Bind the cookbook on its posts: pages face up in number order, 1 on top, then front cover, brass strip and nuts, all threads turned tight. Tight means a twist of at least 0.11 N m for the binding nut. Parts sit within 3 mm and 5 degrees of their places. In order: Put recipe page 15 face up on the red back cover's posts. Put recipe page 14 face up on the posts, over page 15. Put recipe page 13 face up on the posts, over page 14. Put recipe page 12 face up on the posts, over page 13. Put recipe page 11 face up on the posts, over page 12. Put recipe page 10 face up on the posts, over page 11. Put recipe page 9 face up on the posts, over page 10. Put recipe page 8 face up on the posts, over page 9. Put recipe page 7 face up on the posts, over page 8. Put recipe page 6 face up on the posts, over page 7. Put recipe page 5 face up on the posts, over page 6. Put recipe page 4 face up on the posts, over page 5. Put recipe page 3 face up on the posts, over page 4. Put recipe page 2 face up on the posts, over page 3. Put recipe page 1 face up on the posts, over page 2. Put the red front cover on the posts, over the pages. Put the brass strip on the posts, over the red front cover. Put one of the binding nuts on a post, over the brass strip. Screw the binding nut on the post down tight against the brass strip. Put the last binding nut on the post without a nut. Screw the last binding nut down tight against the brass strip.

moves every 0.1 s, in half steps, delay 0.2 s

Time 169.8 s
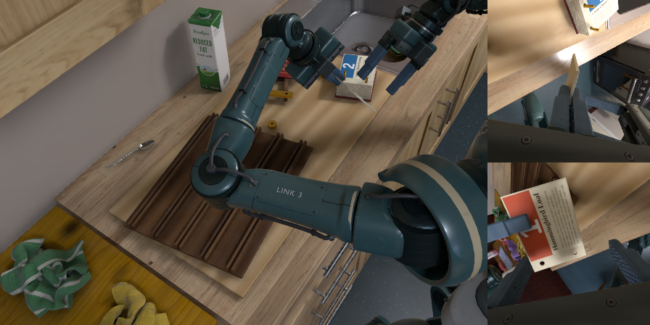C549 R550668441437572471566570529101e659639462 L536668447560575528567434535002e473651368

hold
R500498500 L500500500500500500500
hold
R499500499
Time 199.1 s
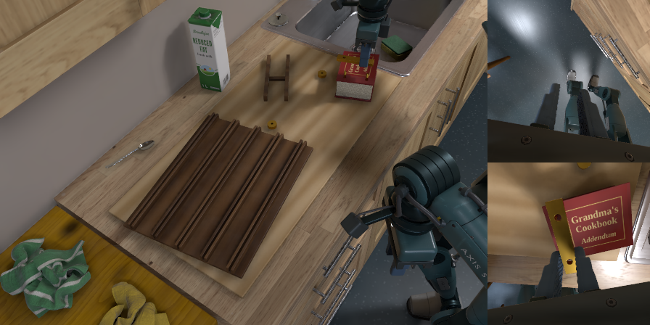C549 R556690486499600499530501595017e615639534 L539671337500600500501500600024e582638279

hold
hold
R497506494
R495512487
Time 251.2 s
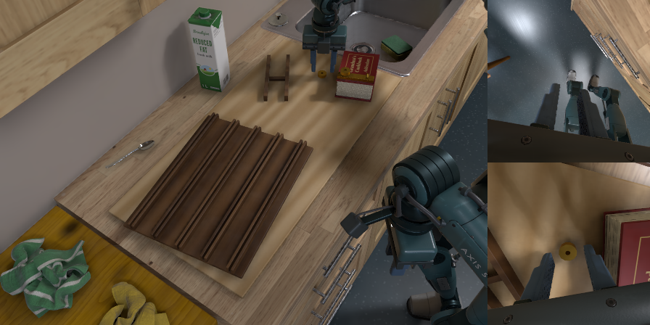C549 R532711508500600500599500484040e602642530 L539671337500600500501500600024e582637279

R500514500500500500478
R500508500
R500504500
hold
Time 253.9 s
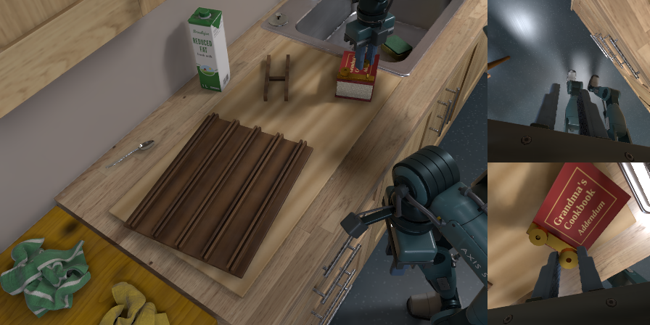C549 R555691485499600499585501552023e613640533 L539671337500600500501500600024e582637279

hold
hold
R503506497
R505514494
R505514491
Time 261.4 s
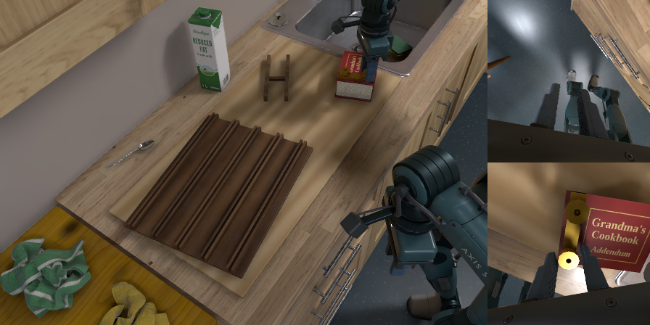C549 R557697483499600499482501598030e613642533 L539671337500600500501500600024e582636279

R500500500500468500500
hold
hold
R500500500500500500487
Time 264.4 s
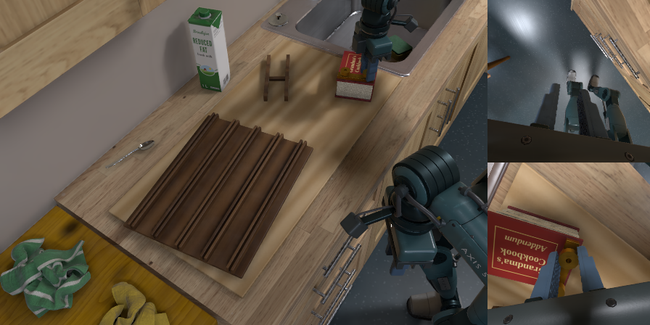C549 R557697483500600499514500401024e613643533 L539671337500600500501500600024e582636279

R500500500500610500500
R500500500499610499500
R500500500500610500500
R500500500500610500500e499494501
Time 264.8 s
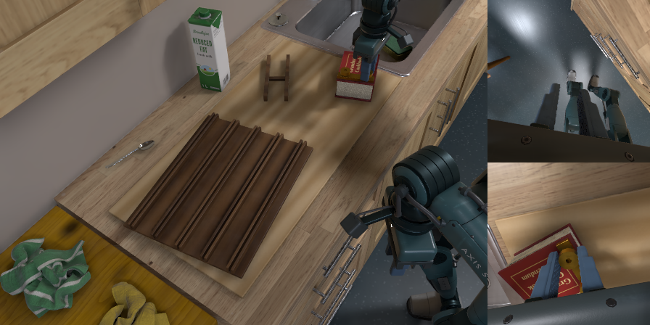C549 R557697483499600500436499423024e613643533 L539671337500600500501500600024e582636279

R500500500499610501500
R500500500500608500500
R500500500500606500500
R500500500499584501500
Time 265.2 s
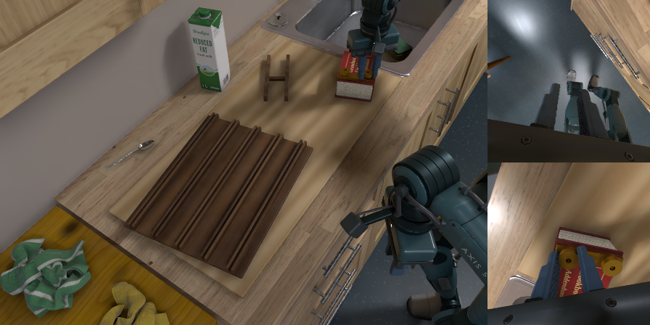C549 R557697483500600500400500506024e613642533 L539671337500600500501500600024e582636279

R500500500500560500510
R500500500500532500506
hold
hold
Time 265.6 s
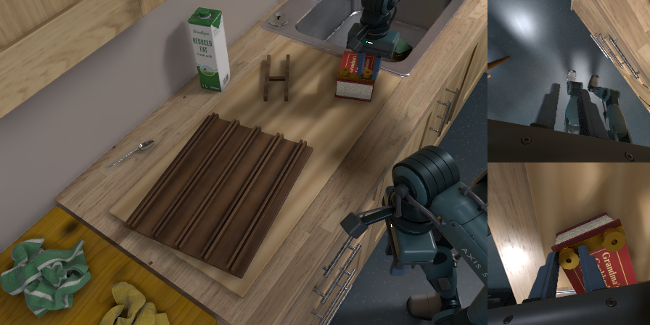C549 R557697483500600500413500550032e613643533 L539671337500600500501500600024e582636279

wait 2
R500500500500478500500
R500500500500454500500
R500500500500426500500
R500500500500402500500
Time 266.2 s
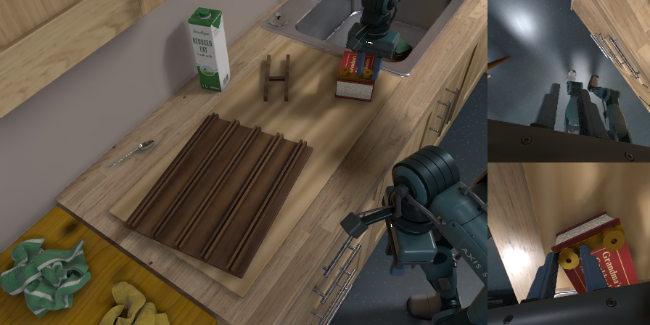C549 R557697483499600499409500541030e613643533 L539671337500600500501500600024e582636279

R500500500500392500500
R500500500500390500500
R500500500500390500500
R500500500500390500500
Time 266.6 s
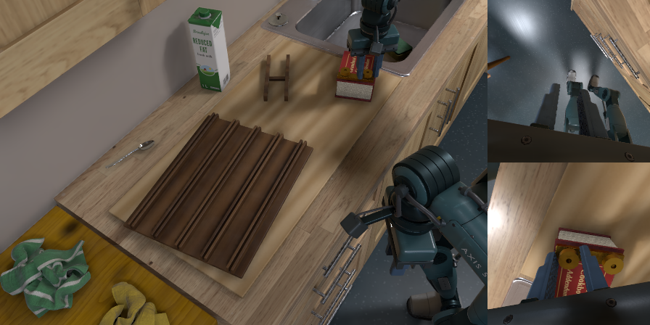C549 R557697483499600499405499470030e613643533 L539671337500600500501500600024e582636279

R500500500501388501500e500494503
R500500500501392501500
R500498500500390500500
R500500500500390500500
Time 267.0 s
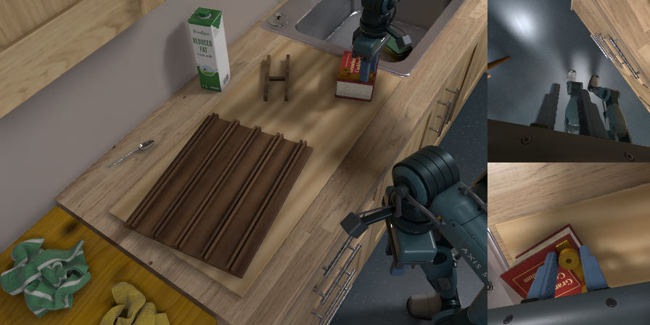C549 R557697483499600499459499409030e613642533 L539671337500600500501500600024e582636279

R500500500500390500500
R500500500500392500500
R500500500500390500500
R500500500500388500500
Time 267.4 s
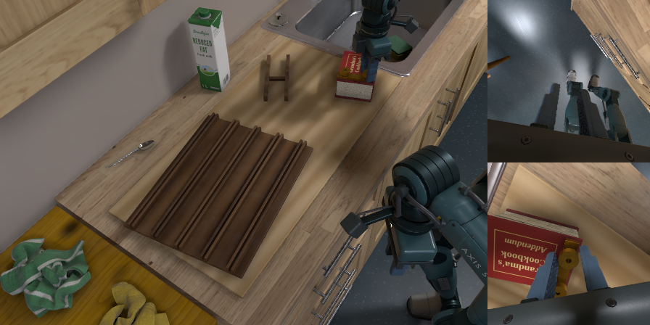C549 R557697483499600499529499404030e613643533 L539671337500600500501500600024e582636279

R500500500500388500500
R500500500500390500500
R500500500501390501500
R500500500501390501500
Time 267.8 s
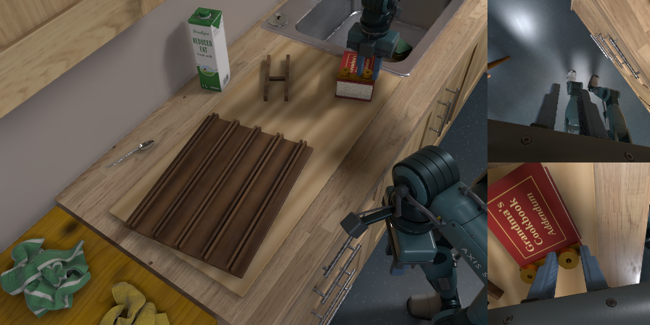C549 R557697483499600499595500468030e613643533 L539671337500600500501500600024e582636279

R500500500500390500500e499494501
R500500500500392500500
R499500501500390500500
R500500500501390499500
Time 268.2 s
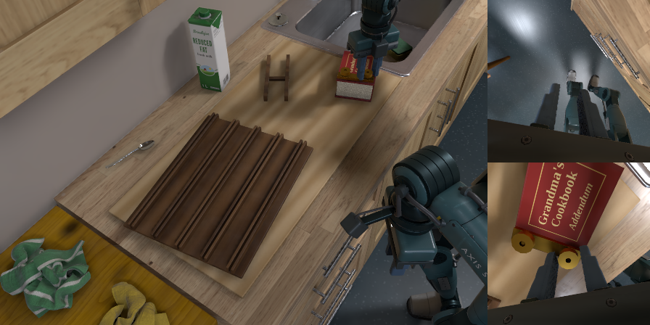C549 R557697483499600499588501548030e613642533 L539671337500600500501500600024e582636279

R500500500501390499500
R500500500500388500500
R500500500500390500500
R500500500500396500500
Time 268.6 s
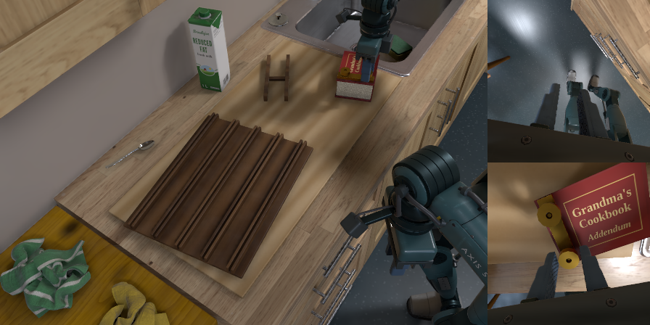C549 R557697483500600499523501597030e613643533 L539671337500600500501500600024e582636279

R500500500500416500500
R500500500500440500500
R500500500500468500500
hold
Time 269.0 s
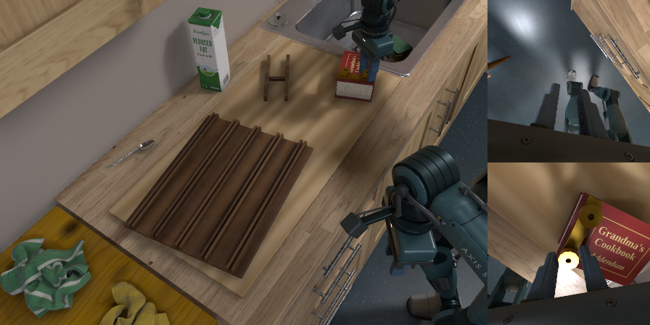C549 R557697483500600499460501592030e613643533 L539671337500600500501500600024e582636279

hold
R500500500500500500488
hold
R500502500
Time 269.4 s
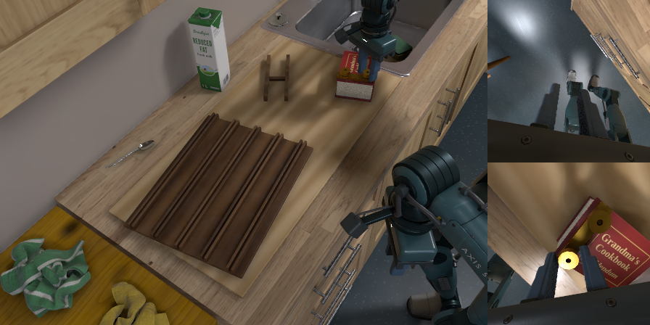C549 R556697483500600499447501585030e613643533 L539671337500600500501500600024e582636279

hold
hold
R500502500500500500490
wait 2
R500502500500522500500
R500502500500548500500
R500502500500576500500
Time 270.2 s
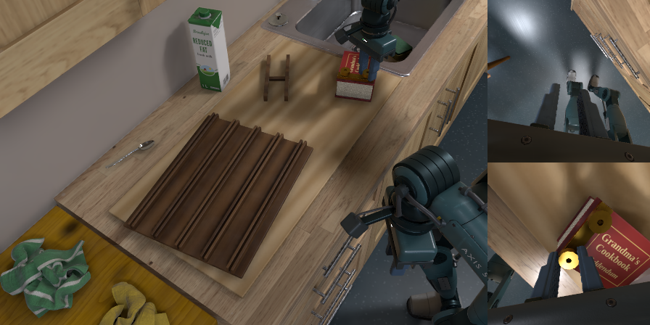C549 R557697483500600499449501586024e613643533 L539671337500600500501500600024e582636279

R500502500500598500500e500494500 Le501500501
R500502500500608500500
R500502500500610500500
R500502500500610500500
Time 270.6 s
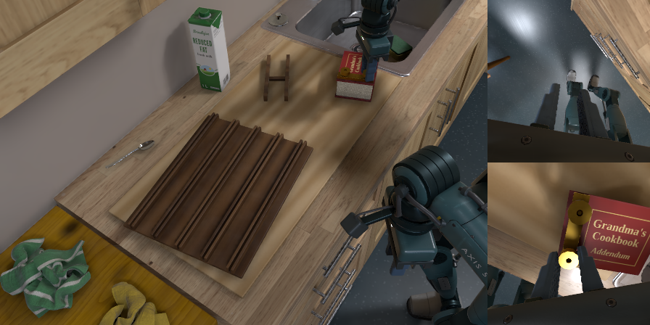C549 R557697483500600499498501600024e613642533 L539671337500600500501500600024e582636279

R500502500500610500500
R500502500500612500500
R500502500500610500500
R500502500500608500500
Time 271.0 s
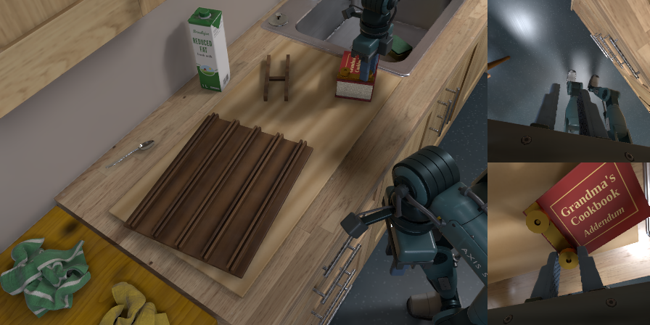C549 R557697483499600499572501569024e613642533 L539671337500600500501500600024e582636279

R500502500500612500500
R500502500500610500500
R500502500499610501500
R500502500499610501500
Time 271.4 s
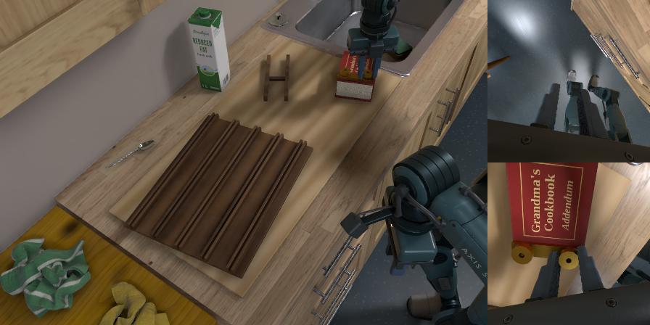C549 R557697483500600500598500482024e613643533 L539671337500600500501500600024e582636279

R500500500500608500500
R500500500500610500500e499494501
R500500500500612500500
R500500500500610500500
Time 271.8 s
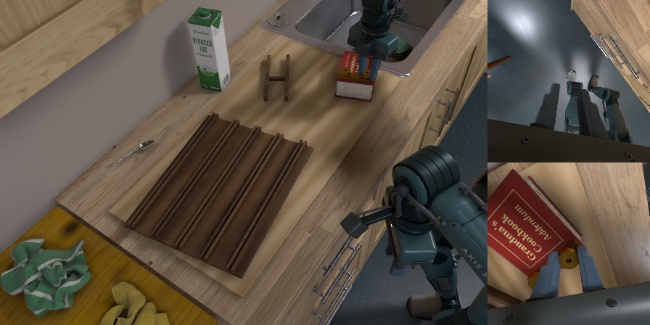C549 R557697483499600499553500415024e613643533 L539671337500600500501500600024e582636279

R500500500500610500500
R500500500500610500500
R500500500499612501500
R500500500499610501500
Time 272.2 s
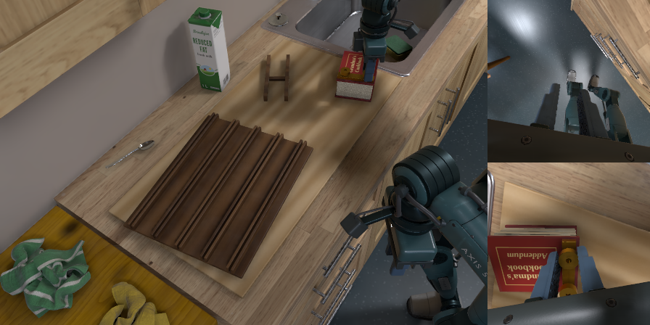C549 R557697483499600500473500404024e613643533 L539671337500600500501500600024e582636279

R500500500500610500500
R500500500500610500500
R500500500499612501500
R500500500499610501500
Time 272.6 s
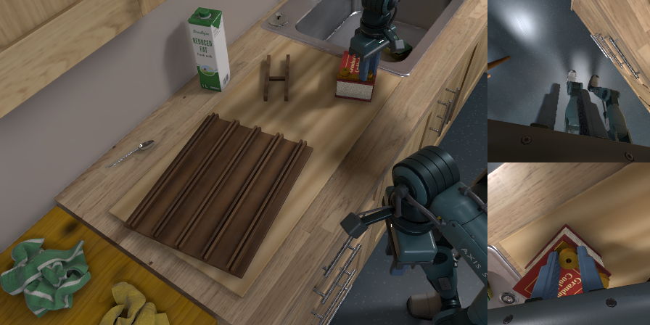C549 R557697483499600500410499456024e613643533 L539671337500600500501500600024e582636279

R500500500499606501500
R500500500500584500500
R500500500500560500510e500494503
R500500500500532500506
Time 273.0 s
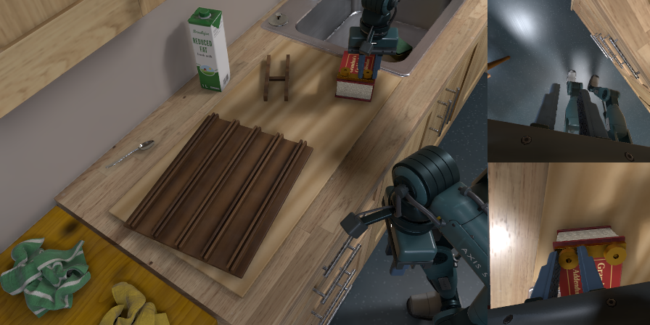C549 R557697483499600499403500526024e613643533 L539671337500600500501500600024e582636279

hold
hold
hold
hold
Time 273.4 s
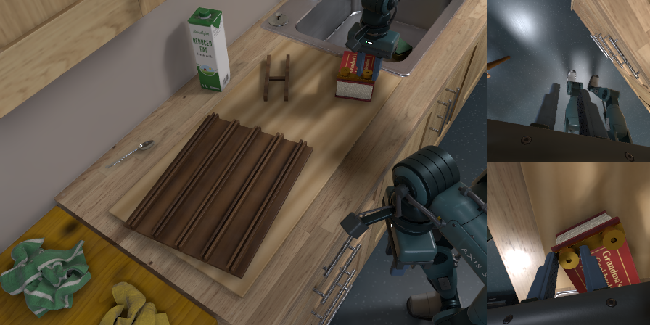C549 R557697483500600500414500551030e613642533 L539671337500600500501500600024e582636279

R500500500500478500500
R500500500500452500500
R500500500500424500500
R500500500500402500500
R500500500500392500500
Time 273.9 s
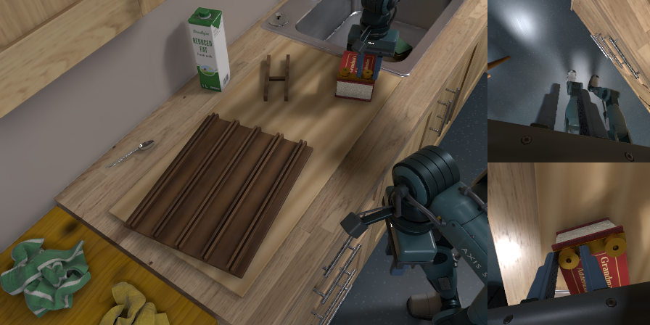C549 R557697483500600499404500529030e613643533 L539671337500600500501500600024e582636279

R500500500500390500500
R500500500500390500500
R500500500500392500500
R500500500500392500500
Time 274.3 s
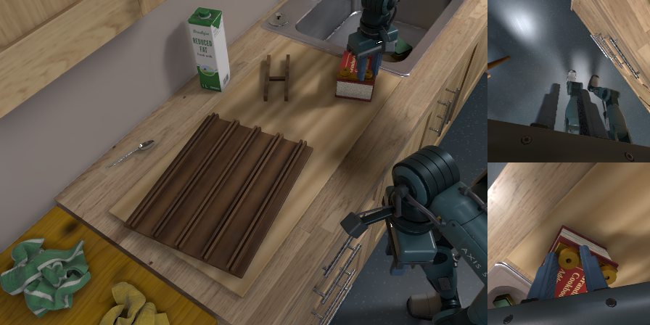C549 R557697483500600499413499450030e613643533 L539671337500600500501500600024e582636279

R500500500500390500500
R500500500500390500500
R500500500500390500500
R500500500500390500500
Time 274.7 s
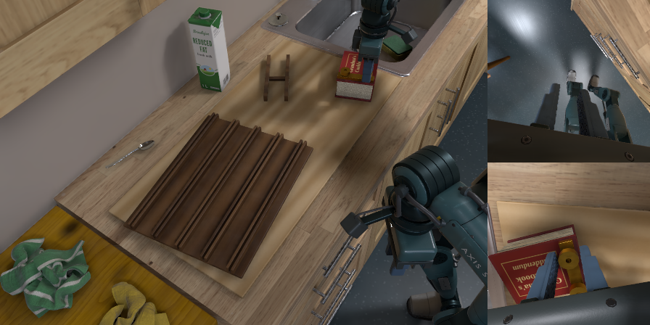C549 R557697483500600499478499402030e613643533 L539671337500600500501500600024e582636279

R500500500500390500500
R500500500500390500500
R500500500500390500500
R500500500500390500500
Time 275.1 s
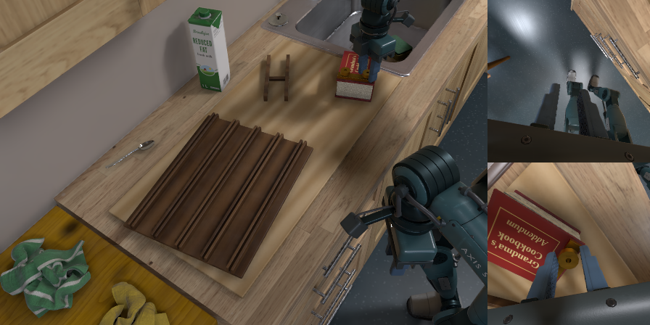C549 R557697483500600499566500424030e613643533 L539671337500600500501500600024e582636279

R500500500500390500500
R500500500500390500500
R500500500500390500500
R500500500500392500500
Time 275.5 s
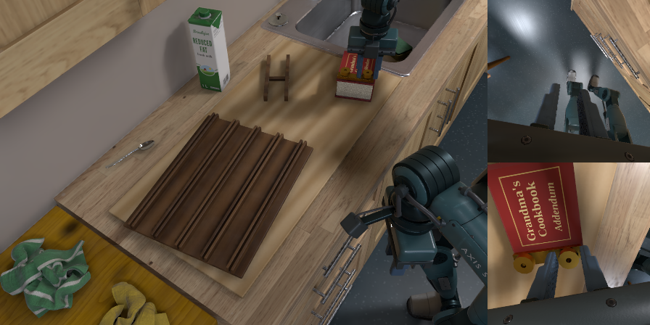C549 R557697483500600499599500488030e613644533 L539671337500600500501500600024e582636279

R500500500500390500500
R500500500500390500500
R500500500500392500500
R500500500500390500500
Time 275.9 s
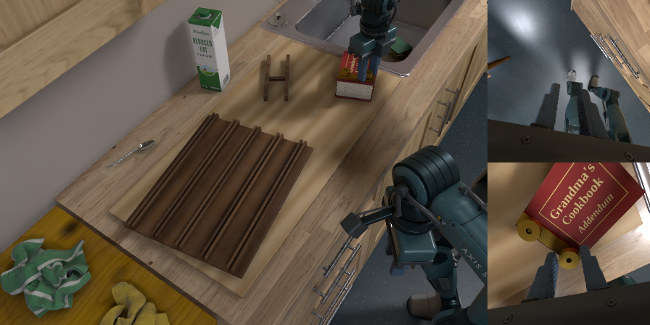C549 R557697483499600499569501573030e613644533 L539671337500600500501500600024e582636279

R500500500500390500500
R501500501500390500500e500488503
R501500501500396500500
R500498500501416501500
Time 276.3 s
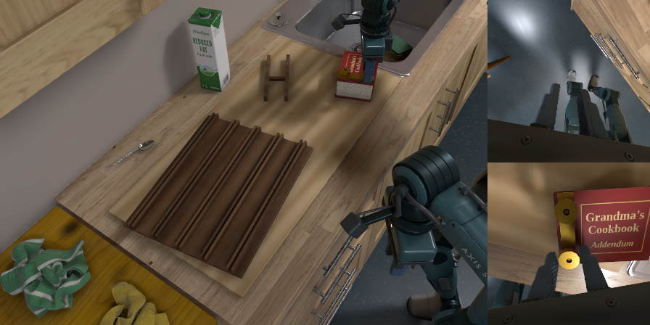C549 R557698483500600499502501600030e613644533 L539671337500600500501500600024e582636279

R500502500500442500500
R499500499500468500500
hold
R500500500
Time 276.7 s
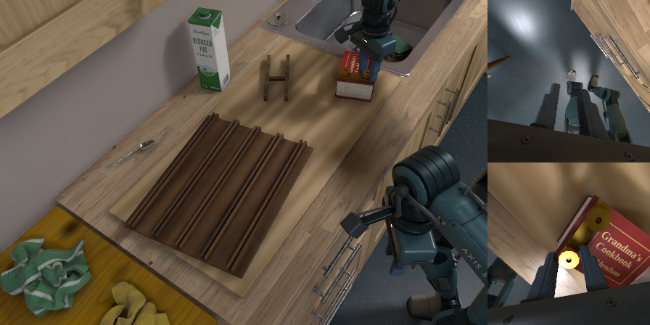C549 R557697483499600499448501585030e613643533 L539671337500600500501500600024e582636279

R499500501500500500488
R500502500
R500502500
hold
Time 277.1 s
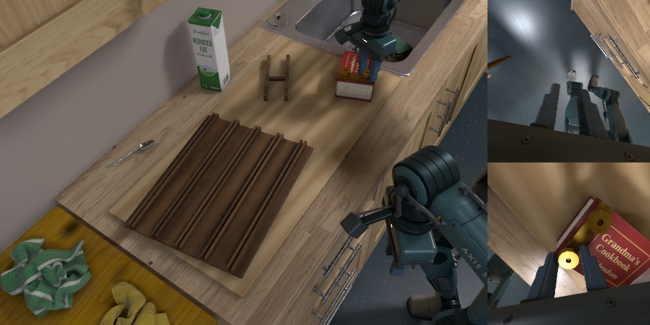C549 R557697483499600499447500585025e613643533 L539671337500600500501500600024e582636279

hold
R500502500500502500492
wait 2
R500502500500520500500
R500502500500546500500
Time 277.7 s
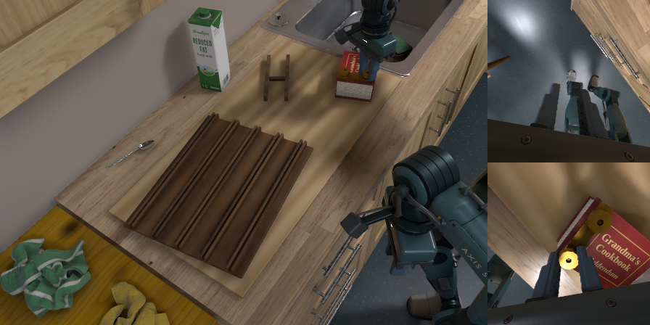C549 R557697483499600499447500585023e613643533 L539671337500600500501500600024e582636279

R500502500500576500500
R500502500500598500500
R500502500500606500500
R500502500500610500500
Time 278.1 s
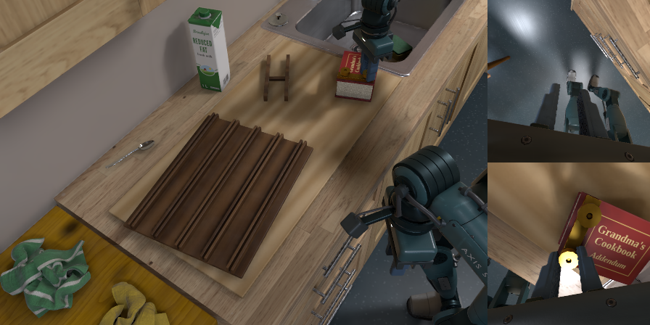C549 R557697483499600499478500598023e613643533 L539671337500600500501500600024e582636279

R500502500500612500500
R500502500499610501500e501492501
R500502500499610501500
R500502500500608500500
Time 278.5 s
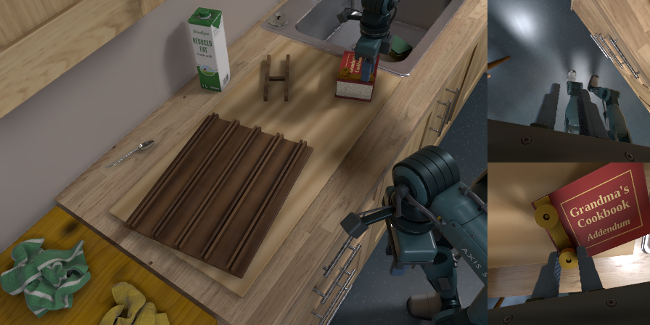C549 R557698483499600500557501582023e613643533 L539671337500600500501500600024e582636279

R500502500499610501500
R500500500499610501500
R500500500500608500500
R500500500500608500500
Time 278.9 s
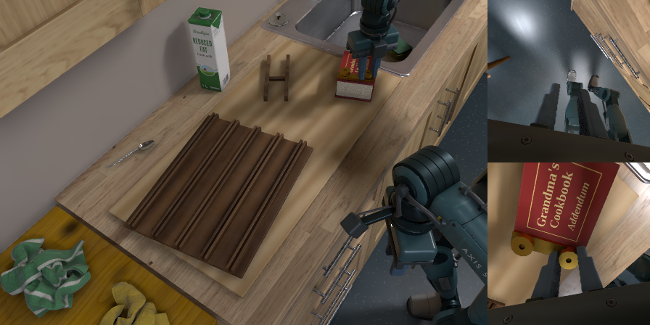C549 R557698483499600500599501513023e613642533 L539671337500600500501500600024e582636279

R500500500499610501500
R500500500499612501500
R500500500500610500500
R500500500500610500500
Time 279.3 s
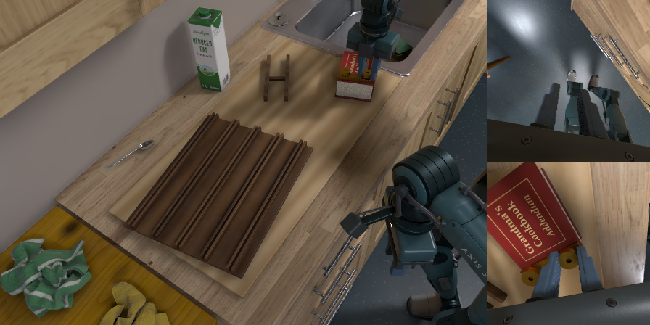C549 R557698483499600499569500428023e613643533 L539671337500600500501500600024e582636279

R500500500500608500500
R500500500500608500500
R500500500499610501500e500494503
R500500500499610501500
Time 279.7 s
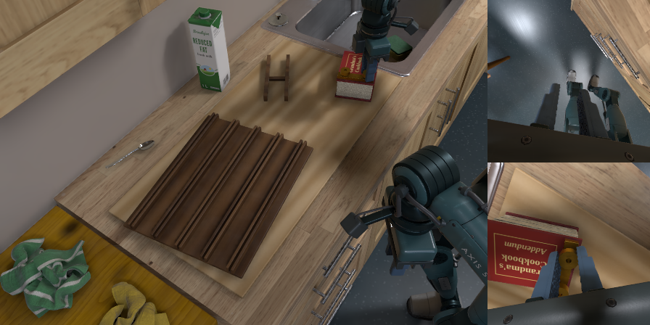C549 R557698483499600500504500400023e613643533 L539671337500600500501500600024e582636279

R500500500500610500500
R500500500500610500500
R500500500499610501500
R500500500499610501500
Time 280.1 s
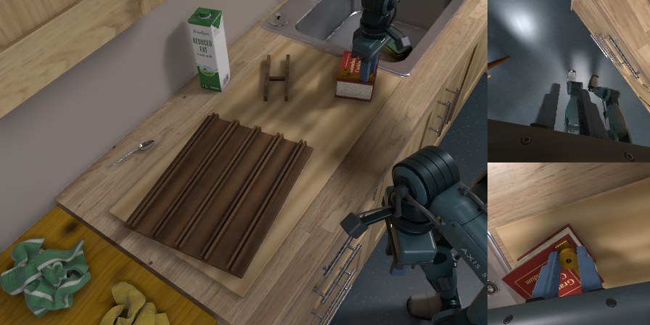C549 R557698483500600500429500430023e613643533 L539671337500600500501500600024e582637279

R500500500499610501500
R500500500499604501500
R500500500500584500500
R500500500500558500510
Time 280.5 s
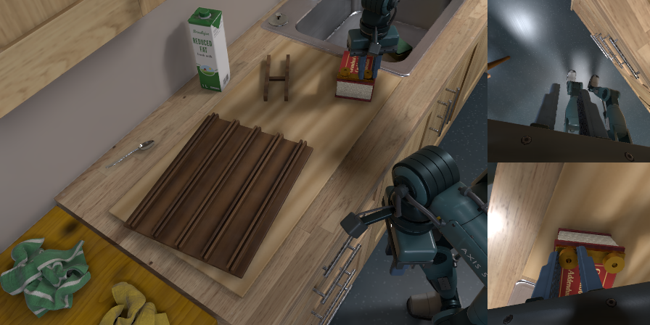C549 R557698483499600499401499516023e613643533 L539671337500600500501500600024e582637279

R500500500500532500508
hold
hold
hold
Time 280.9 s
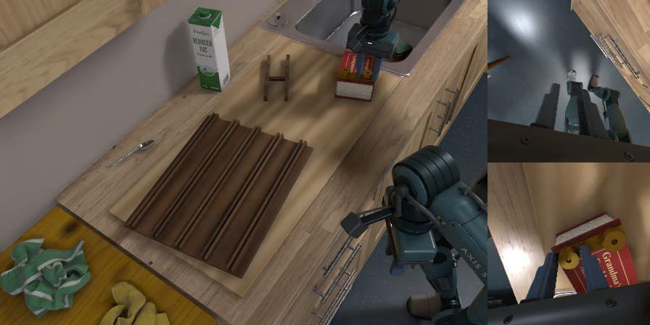C549 R557698483499600499414500550031e613643533 L539671337500600500501500600024e582637279

hold
R500500500500480500500
R500500500500458500500
R500500500500430500500
R500500500500406500500e501494501
